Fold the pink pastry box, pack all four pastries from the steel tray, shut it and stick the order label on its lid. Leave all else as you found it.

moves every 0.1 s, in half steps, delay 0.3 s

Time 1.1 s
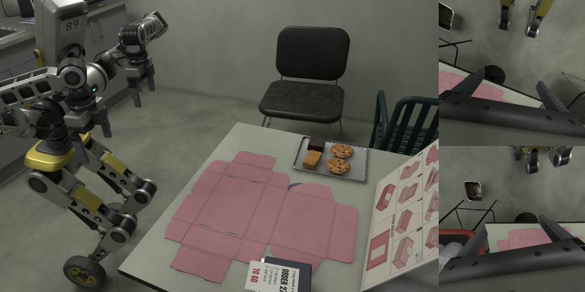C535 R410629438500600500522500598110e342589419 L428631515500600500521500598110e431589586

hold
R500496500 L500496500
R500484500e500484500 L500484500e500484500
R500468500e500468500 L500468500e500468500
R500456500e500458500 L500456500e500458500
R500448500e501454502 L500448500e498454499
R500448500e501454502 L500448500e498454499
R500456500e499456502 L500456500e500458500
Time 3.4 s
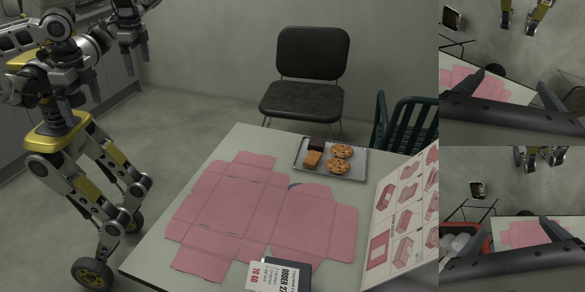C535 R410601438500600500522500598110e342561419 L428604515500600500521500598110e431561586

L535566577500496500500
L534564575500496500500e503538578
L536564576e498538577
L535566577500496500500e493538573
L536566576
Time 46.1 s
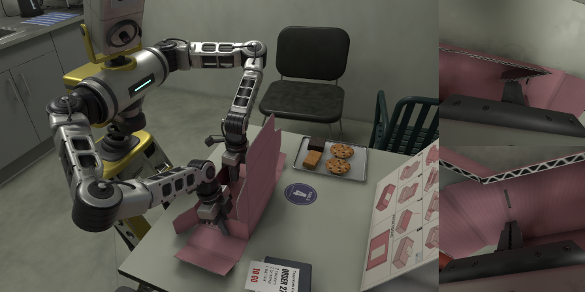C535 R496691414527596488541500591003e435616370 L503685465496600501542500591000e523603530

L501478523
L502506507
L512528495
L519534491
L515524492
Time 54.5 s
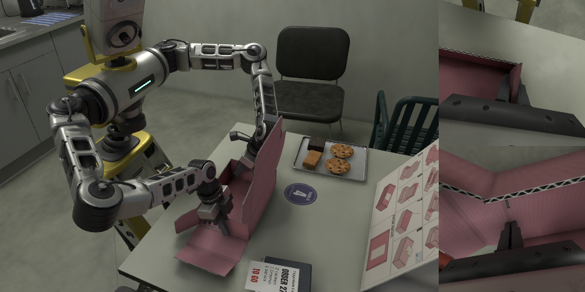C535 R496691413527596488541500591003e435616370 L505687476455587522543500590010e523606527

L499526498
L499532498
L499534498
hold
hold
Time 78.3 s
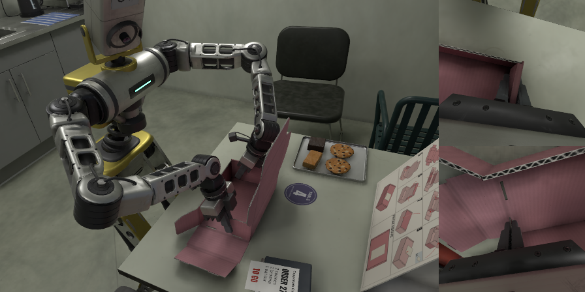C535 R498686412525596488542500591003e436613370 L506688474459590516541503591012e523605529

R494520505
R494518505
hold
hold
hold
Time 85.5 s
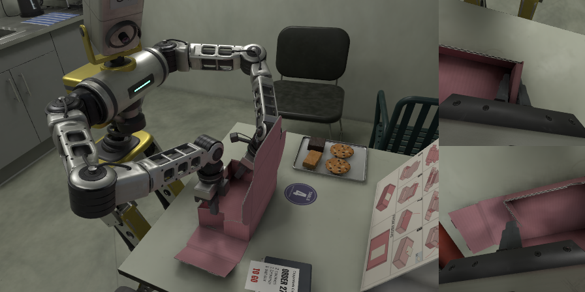C535 R487673416501600500542499591000e436606369 L505688475456588519542502591012e523607528

R443520414514516496500e379502478
R444534416514516496500e390506490
R451542420513516498500e404510498
R462542432511514499500
R472536448509510498500
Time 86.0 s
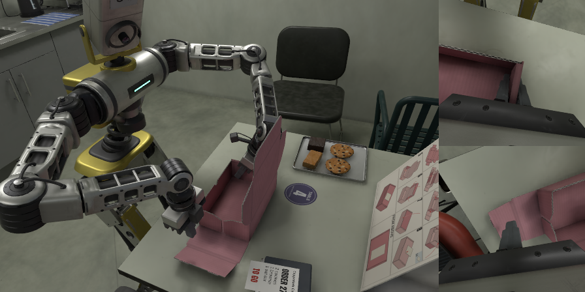C535 R471672395505599511552488584000e408604360 L506688475456588519542502591012e523607528

R481526465507506498500
R490518476
R499510489500502500500
R503504497499502502500
hold
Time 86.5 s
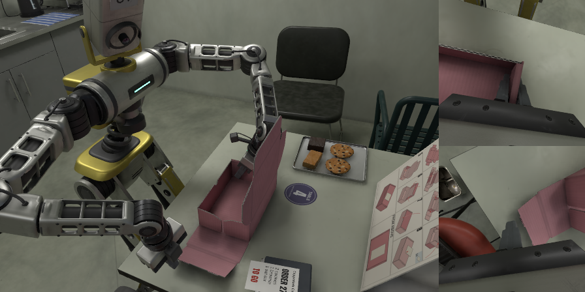C535 R462681381509598519560479578000e390606361 L506688475456588519542502591012e523607528

R504502499
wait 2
R506504500
R509504498
hold
R504502499
hold
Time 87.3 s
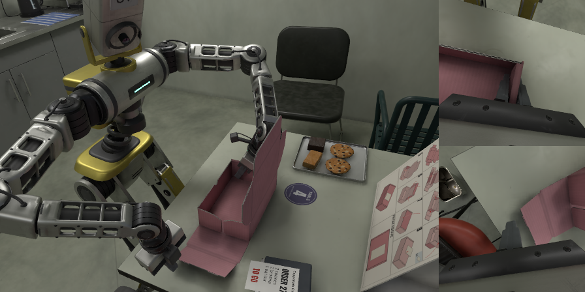C535 R462681380509598519560480577000e389606361 L506688475456588519542502591012e523607528

hold
R506536508504502499500
R509562519509504498500
R517546534514502496500
R524506545519500491510
R525470547520498489500
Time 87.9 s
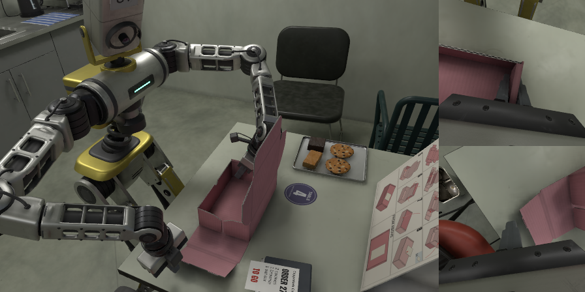C535 R462686381510597521561478576000e390607361 L506688475456588519542502591012e523607528

R527450554522496488529
R526448552522492488500
R523452547524490484527
R525464549522486482500
R530478551523486480511
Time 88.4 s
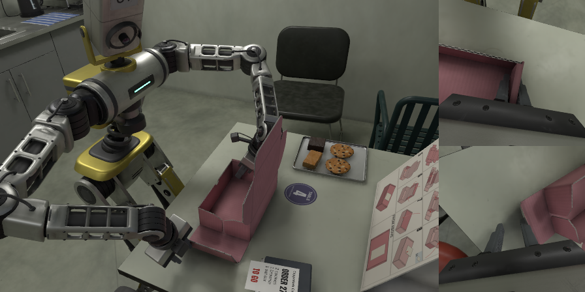C535 R468682393518591537557460572035e391608360 L506688475456588519542502591013e523607528

R533494558523484478500
R534504559523486478492e525512499
R535504563520488481500
R535502565512492487497
R531506557494494500500 L492534514
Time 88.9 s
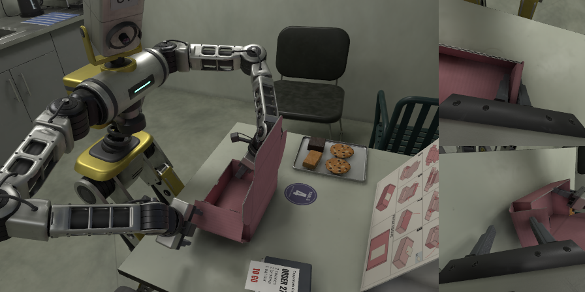C535 R475674407528577558538436567073e392610360 L506688475456588519542501591013e523607528

R525512547478496510496
R521518536476500511500
R516522524480500511496
R511522512484500512500
R505522504485498514497
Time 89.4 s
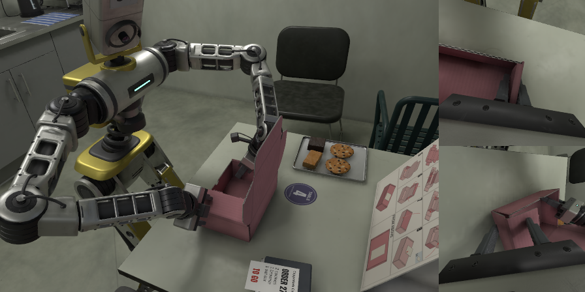C535 R481675421528575560531434569060e404611360 L506688475456588519542501591013e523607528

R504522499485498516500e542490506
R505524497485498516495e542486506
R503530497482496519500e549492511
R503536497480496523497
R503532497481496521500
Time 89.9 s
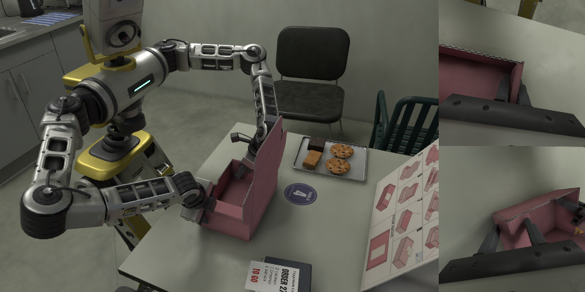C535 R483680424517587546538451579049e416610362 L506688475456588519542501591013e523607528

R504528499484498518497
R502522499486498519500
R502520499486498519497
R503518497484496518500
R503516497484496518500
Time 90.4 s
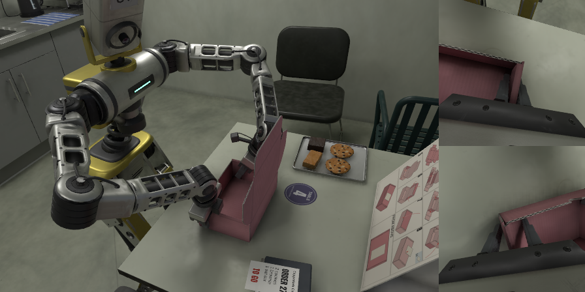C535 R483686424500595531542472586043e429609366 L506688475456588519542501591013e523607528

R501516498483498520500
R499512496483498520483
R496506493494496527500
R494498494507498533490
R490492491513500533490
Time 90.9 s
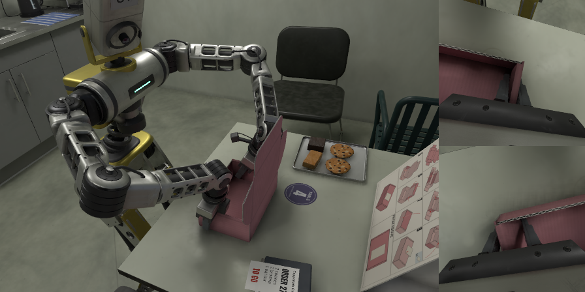C535 R483689424484597518543491590041e440608372 L506688475456588519542501591013e523607528

R490490491515500532477
R494496492511500524500
R498500499511502518500
hold
hold
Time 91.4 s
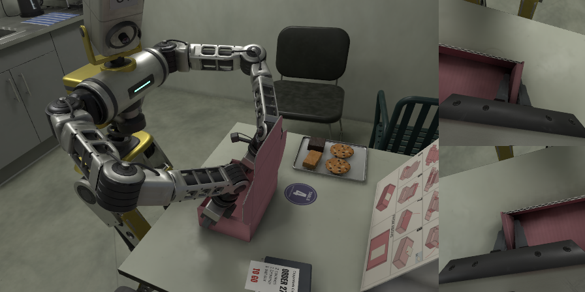C535 R480688421460590518541501591011e447610376 L506688475456588519542501591012e523607528

hold
hold
R499502502
R499504502507502512505
R498512499
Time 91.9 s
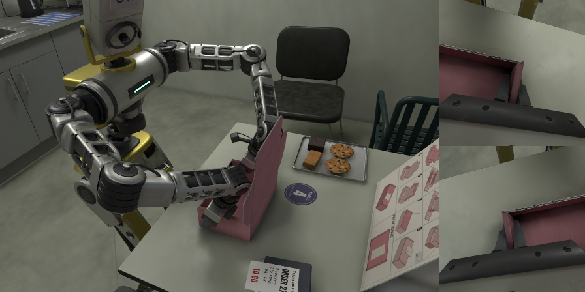C535 R480687421458589519541500591009e447611377 L506688475456588519542501591012e523607528

R498520499508502515500
R499528498508502515500
R499534498
R497534497506502514505
R497532497506502514505
